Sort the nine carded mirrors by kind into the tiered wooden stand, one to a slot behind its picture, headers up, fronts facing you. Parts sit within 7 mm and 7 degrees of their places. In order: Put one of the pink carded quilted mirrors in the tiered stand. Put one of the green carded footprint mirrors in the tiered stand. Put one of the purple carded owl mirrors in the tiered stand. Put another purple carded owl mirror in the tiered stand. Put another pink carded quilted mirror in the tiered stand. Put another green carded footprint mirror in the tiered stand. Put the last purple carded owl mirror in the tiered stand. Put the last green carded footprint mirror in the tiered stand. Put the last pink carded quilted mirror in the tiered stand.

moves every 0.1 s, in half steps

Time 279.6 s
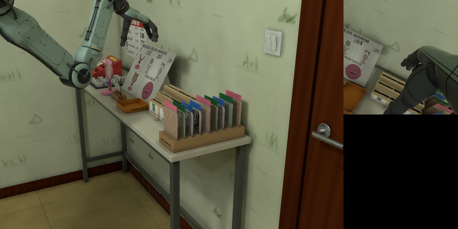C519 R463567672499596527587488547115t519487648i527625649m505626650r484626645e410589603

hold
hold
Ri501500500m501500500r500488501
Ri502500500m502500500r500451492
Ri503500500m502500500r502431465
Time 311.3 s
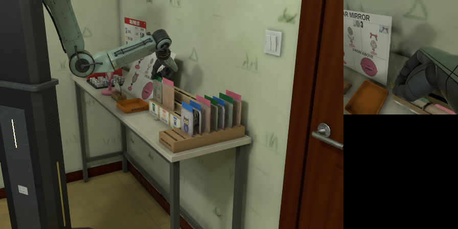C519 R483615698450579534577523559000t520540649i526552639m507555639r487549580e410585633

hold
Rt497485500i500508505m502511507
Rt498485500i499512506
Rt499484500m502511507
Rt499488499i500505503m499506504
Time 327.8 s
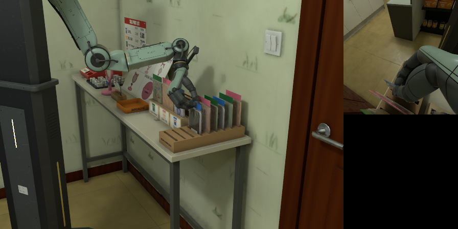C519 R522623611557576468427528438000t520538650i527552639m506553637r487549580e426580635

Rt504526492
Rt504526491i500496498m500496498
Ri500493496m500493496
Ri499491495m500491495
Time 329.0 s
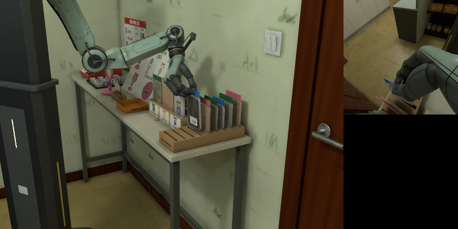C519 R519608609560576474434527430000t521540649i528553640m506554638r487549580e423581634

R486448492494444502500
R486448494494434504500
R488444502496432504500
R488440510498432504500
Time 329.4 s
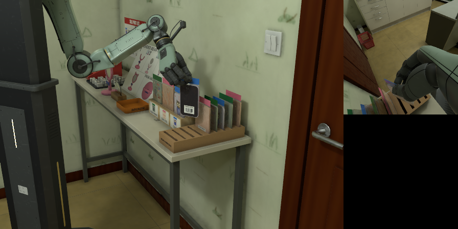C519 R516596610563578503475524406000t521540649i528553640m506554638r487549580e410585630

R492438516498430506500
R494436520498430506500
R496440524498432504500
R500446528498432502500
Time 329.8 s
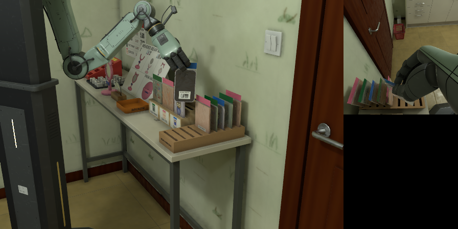C519 R515583617550581532525522406000t521540649i528553640m506554638r487549580e407586627

R507452532500430500500
R513460536502430498500
R521468540502430498500
R527474542502430496500
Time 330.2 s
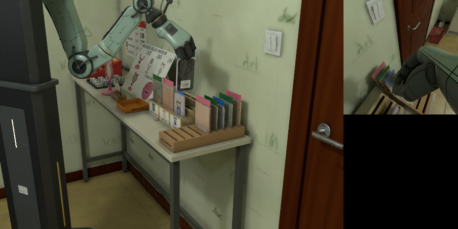C519 R517575626527580553570522432000t521540649i528553640m506554638r487549580e414584624

R529484545504430496500
R529492547504430496500
R527500548504432496500
R525510546502432496500
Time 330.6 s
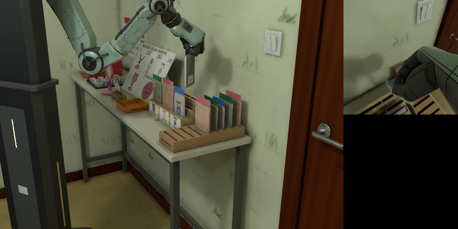C519 R522573637498579562595520477000t521540649i528553640m506554638r487549580e426580619

R519522544502430498500
R511534542502432500500
R501550536500432500500
R493564532500432502500
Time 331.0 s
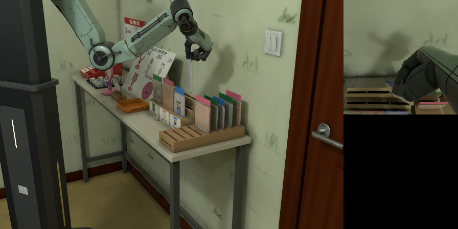C519 R522582645468579552594519529000t521540649i528553640m506554638r487549580e437574617

R488570528500440504500
R486568524498452504500
R488550518500468502500
R492530510500482500500
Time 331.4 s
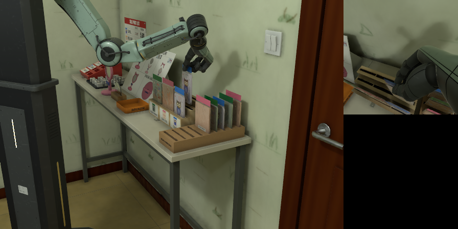C519 R519595649451578539579521558000t521540649i528553640m506554638r487549580e443571618

R496514504500492500500
R498506502500496500500
R498504500
R500502500
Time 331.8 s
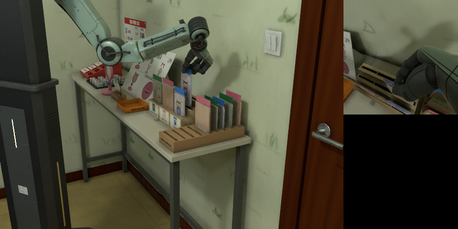C519 R518596649450578537577521560000t521540649i528553640m506554638r487549580e444570619

hold
hold
R504504502
R508508504498500498500
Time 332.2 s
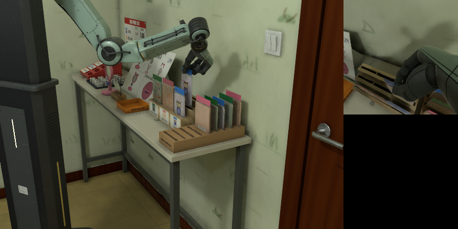C519 R519597649450578537577521560000t521540649i528553640m506554638r487549580e444570619

R508506502
R506504502
R502504502
R500504500
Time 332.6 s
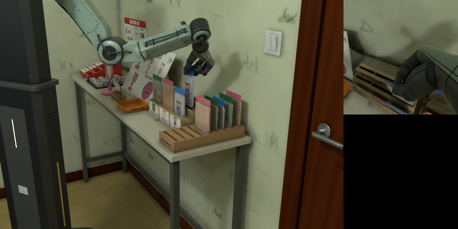C519 R520598650450579537577521560000t521540649i528553640m506554638r487549580e445570619

R500506500
R500506500
R498508500500498500500
R500512500
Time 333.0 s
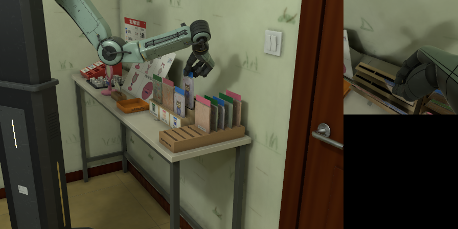C519 R520600650450579536577521560000t521540649i528553640m506554638r487549580e444570619

R500518500
R500522500
R498528500
R500530500
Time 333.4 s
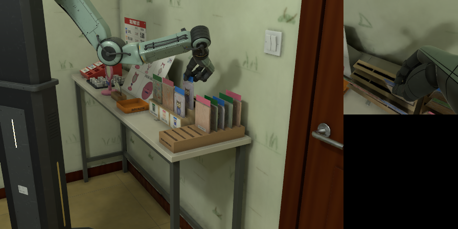C519 R520606650450578536577521561000t521540649i528553640m506554638r487549580e444570619

R500530500
R500526500
R498516500
hold
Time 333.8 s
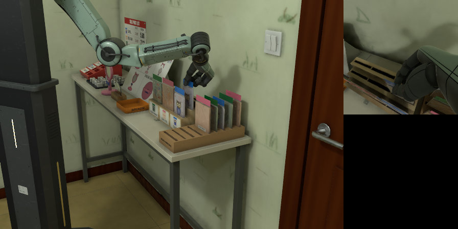C519 R520610650450578536577521560000t521540649i528553640m506554638r487549580e443571619

hold
Rt499499499i501507504m500509506
Rt498486499i501510505m500511507
Rt498486500i501512506m500511507
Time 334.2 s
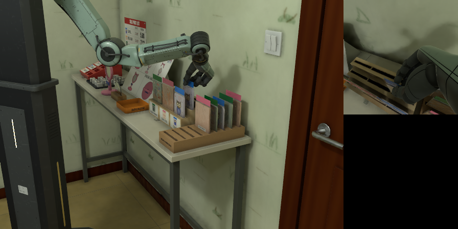C519 R520610650450579536577521560008t520533649i528561645m506559642r487549580e443571619

R500502500t498483500i501508504m499512507
Rt498491500i501502502m499512506
Rt499497500m499512506
Rt500502500i500500501
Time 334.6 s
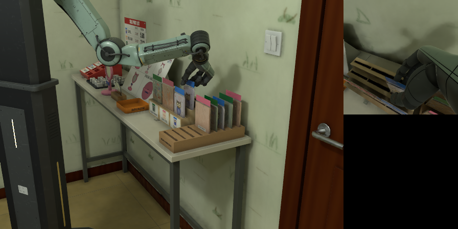C519 R520609649450579536577521560023t518522649i530565648m506563643r487549580e443571619

Rm500510505
Ri500501501m501509505
Ri500501501m501507504
Rm501506504
Rm501504504
R498502502m500503503
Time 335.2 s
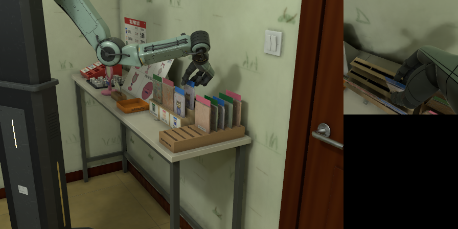C519 R520609649450579536577521560021t518524649i529567649m507562643r487549580e443571619

R496482498m499503503
R496458490502502502500m498503503
R500452484500514504500t500501500m498502503
R504458478500528508500i499500501
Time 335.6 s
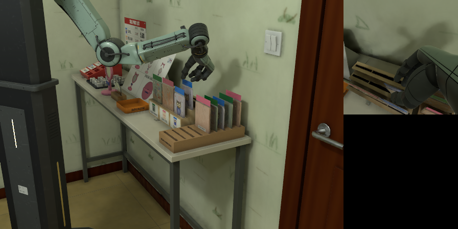C519 R520601647452578540581522554023t518524649i529567650m505567648r487549580e443571618

R508476476500546512500t500501500i498500501m500501503
R512492474500558514500i498500500
R512500474500564514500t500501500
R512502474498566512500
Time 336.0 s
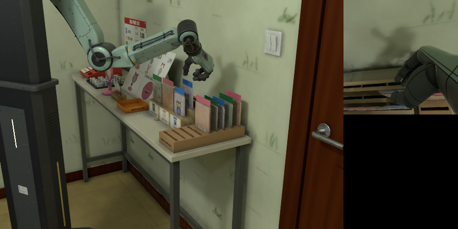C519 R524599642466574559594531515023t518525649i527567650m505567650r487549580e435575617

R512506474498566512500
R510506474498568512500
R510508474498568510500
R510508474498568510500
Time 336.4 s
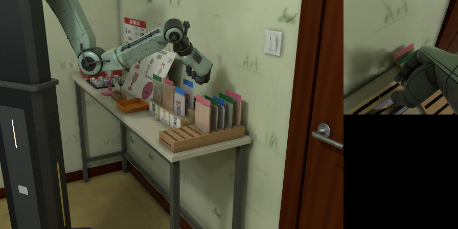C519 R527600636494572569586539467022t518526649i527567650m505567650r487549580e425580619

R508508476498568508500
R508510476498568506500
R506512476498570506500
R504510476498570506500
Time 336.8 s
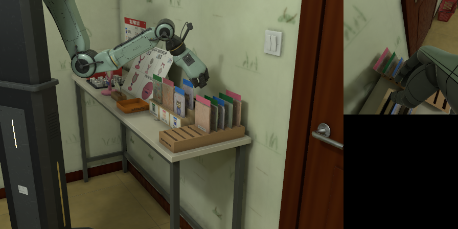C519 R530602630526573563555543428022t518526649i527567650m505567650r487549580e417583623

R504510478496568504500
R502512478496568502500
R502512478496570502500
R500512480494570502500
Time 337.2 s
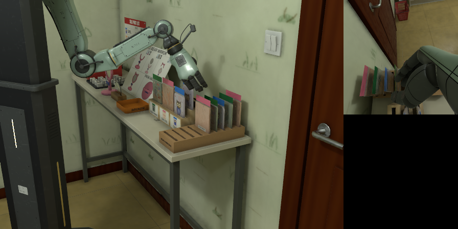C519 R531604624553575541510542410022t518526649i527568650m505567650r487549580e415584627

R498512480492568500500
R498512480492568500500
R498514482490568502500
R496516484490568502500
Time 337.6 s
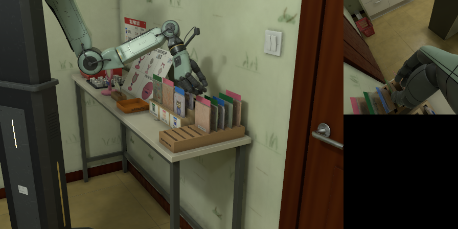C519 R531607618565576505464537414022t518526649i527568650m505567650r487549580e420582631

R496516486488566502500
R494518488488562504500
R494520490490550504500
R496520492492536504500
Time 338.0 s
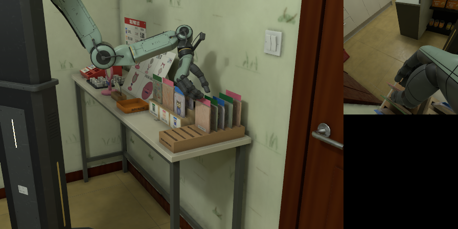C519 R530611613559576472431530434022t518526649i527568650m505567650r487549580e431577636

R498512496496518504500
hold
R498500500500500500500
hold
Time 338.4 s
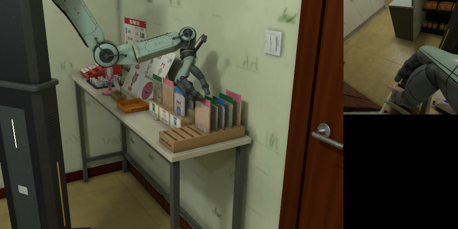C519 R529612613557576468427529438022t518526649i527568650m505567650r487549580e434576637

hold
Ri500492497m501492495
Ri500491497m501490495
Ri500493497m500492495
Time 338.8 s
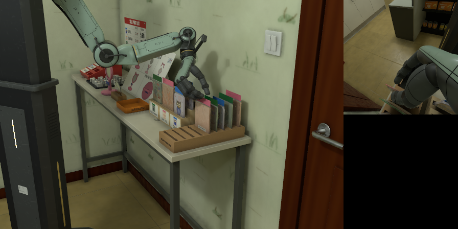C519 R529612613557576469427529438014t518526649i527560647m506559646r487549580e434576637

Ri500496498m500495496
Ri500498498m500497496
Ri500498498m500498497
Ri500498498m500498497
Ri500497497m500498496
Ri500497497
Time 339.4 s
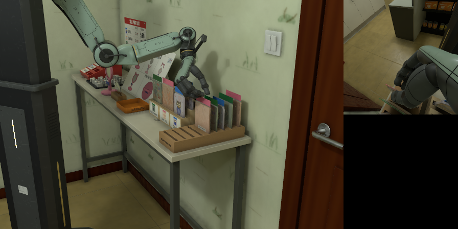C519 R529612613557576469427529438009t518526649i527555643m506553639r487549580e434576637

Ri499497497m500499498
Ri499497497
hold
R500502500
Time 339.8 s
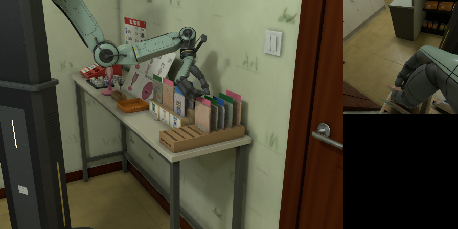C519 R529612613557576469427529438006t518526649i526551639m506552637r487549580e434576637

R502514498
R506526494
R506532494
R506530496
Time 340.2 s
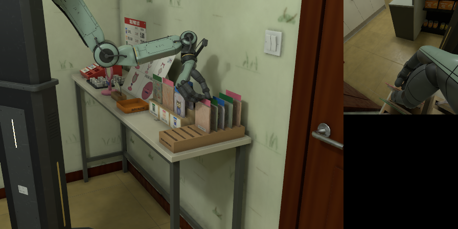C519 R530617612557576468427528437006t518526649i526551639m506552637r487549580e435576636

R506520500
R506508504500500500500
R504502504
hold
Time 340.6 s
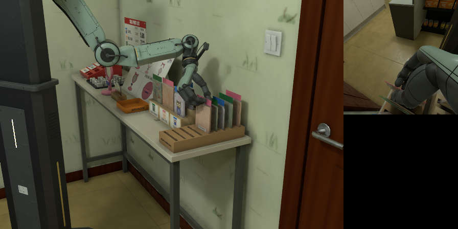C519 R532620612557576468427528438006t518526649i526551639m506552637r487549580e436575637

hold
hold
Rt500510501
Rt501517499
Rt502518498
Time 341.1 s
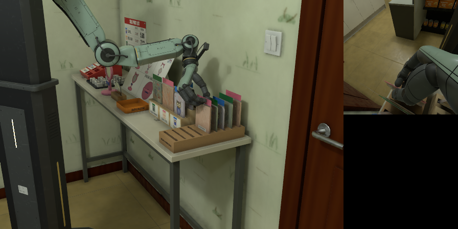C519 R532620612557576468427528438000t518534649i526551639m506553637r487549580e436575637

Rt503520496
Rt503521495i500498499m501498498
Rt503521494i500496498m501495496
Ri500493497m500492495
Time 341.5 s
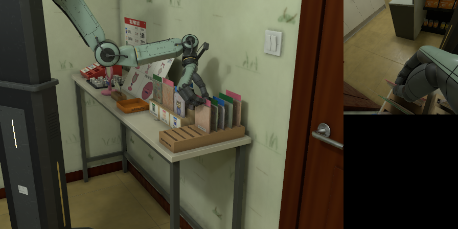C519 R531620612557576468427528437000t519540649i526553640m507555638r487549580e436575637

Ri500491495
Ri501491495m500491494
Ri500490494
hold
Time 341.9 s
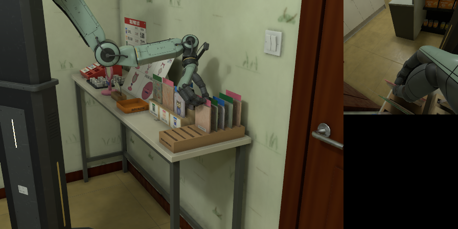C519 R531620612557576468427528438000t519539649i527552640m506554638r487549580e436575637

hold
R498480498
R494458496
R492444494
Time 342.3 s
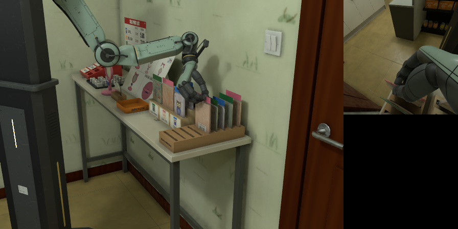C519 R531616612557576468427528437000t520538649i527552640m506553637r487549580e435575636

R490440494498496500500
R488434496496478500500
R486430500494458502500
R480428504492446502500
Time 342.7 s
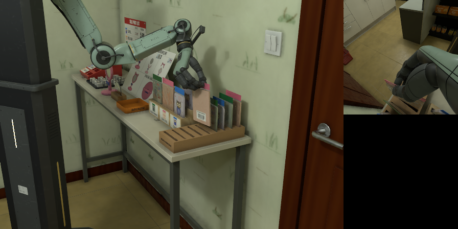C519 R529601612560576477438526426000t520538649i527552640m506553637r487549580e430578635

R478428508492440502500
R478422518494436504500
R480414526496434504500
R481410538496432504500
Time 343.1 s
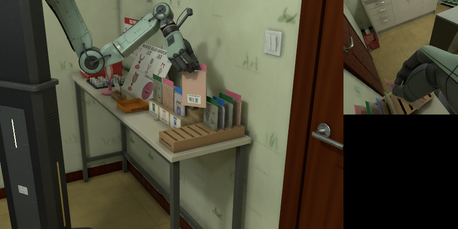C519 R524584617563578504479521405000t520538649i527552640m506552637r487549580e420582633

R483412546496430504500
R483420554496430502500
R483432560498430500500
R483446568502428500500
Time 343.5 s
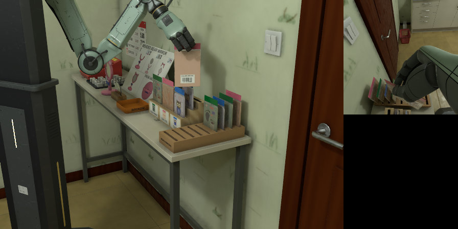C519 R519566630551579532530518407000t520538649i527552640m506552637r487549580e420582632

R485460576504428500500
R487474584504428500500
R490486590506428500500
R490498592508428502500
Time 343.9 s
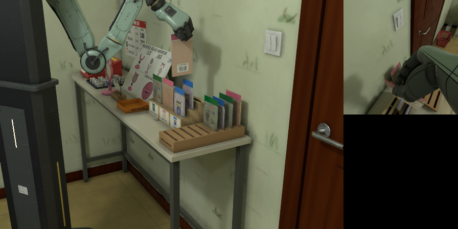C519 R515560649527579556574520436000t520538649i527552640m506552637r487549580e424581630

R492506594508428502500
R494514590508428500500
R493524584508430498500
R493536572506430498500
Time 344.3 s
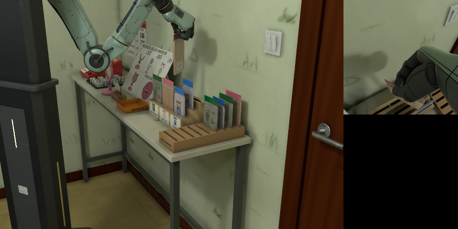C519 R512563669494576564597521485000t520538649i527552640m506552637r487549580e428579630

R491548558504428498500
R487568538502430500500
R482588520498432502500
R482592508496440500500
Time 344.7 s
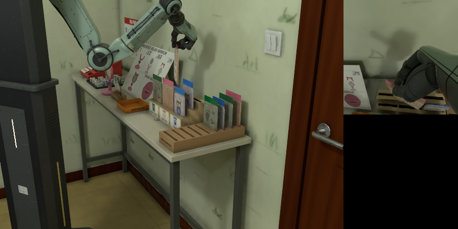C519 R507577677462577552591521536000t520538649i527552640m506552637r487549580e431578629

R482586500496452500500
R486566496498468500500
R492540496498484500500
R496520498498494500500
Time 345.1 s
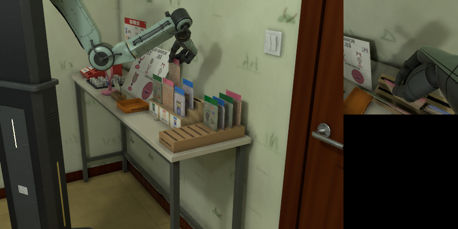C519 R504591677450578538578521559000t520538649i527552640m506552637r487549580e432577629

R498508500498498500500
R500504500
R500502500500500500500
hold
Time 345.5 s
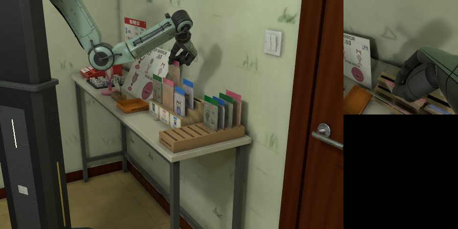C519 R504593677450578537577522559000t520538649i527552640m506552637r487549580e432577629

hold
R504502498500498498500
R510504498498496498500
R512504498498496498500
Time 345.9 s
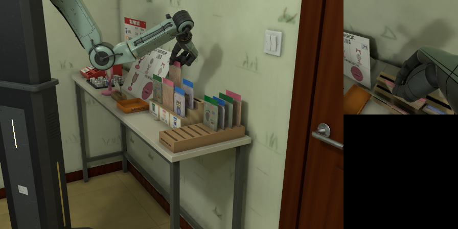C519 R505594676450579536577521561000t520538649i527552640m506552637r487549580e433577629

R510502500500496498500
R506502498500498498500
hold
R500502500
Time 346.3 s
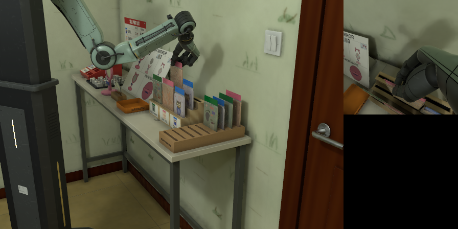C519 R506594676450579535576521562000t520538649i527552640m506552637r487549580e434576629

R500504500
R500506500
R500506500
R498508500
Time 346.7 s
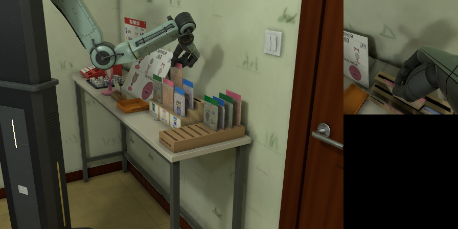C519 R507595676450579535576521562000t520538649i527552640m506552637r487549580e434577629

R498512500
R500518500
R500522500
R500526500
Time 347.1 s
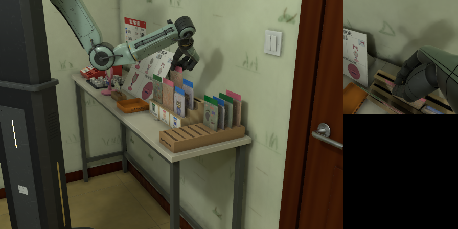C519 R506600676450579535576521562000t520538649i527552640m506552637r487549580e433577629

R500530500
R500530500
R498526500
R498514500
